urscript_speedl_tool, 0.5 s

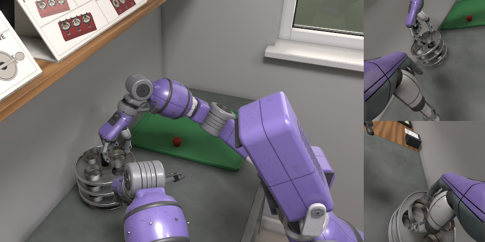R -201 757 922, 0 100 0, -80 0 -61, 31, tips 15 14 124, 15 77 125, 6 44 63, -10 42 56. L -121 725 671, 0 100 0, 54 0 -84, 65, tips 15 8 124, 15 -100 126, 6 -44 74, -10 -40 66. Base. Camera 952, 0 57 82, 100 0 0

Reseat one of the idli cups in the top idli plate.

speedl(in_tool([0.003, -0.001, 0.040, 0.00, 0.00, 0.00]), a=5) # right
rq_move(211) # right
set_thumb([0.000, 0.000, 0.000]) # right
set_index([0.000, 0.000, 0.000]) # right
set_middle([0.000, 0.000, 0.000]) # right
set_ring([0.000, 0.002, 0.000]) # right
speedl(in_tool([0.000, 0.000, 0.000, 0.00, 0.00, 0.00]), a=5) # left
rq_move(82) # left
set_thumb([0.000, 0.000, 0.000]) # left
set_index([0.000, 0.000, 0.000]) # left
set_middle([0.000, 0.000, 0.000]) # left
set_ring([0.000, 0.000, 0.000]) # left
set_base([0.000, 0.000, 0.000])
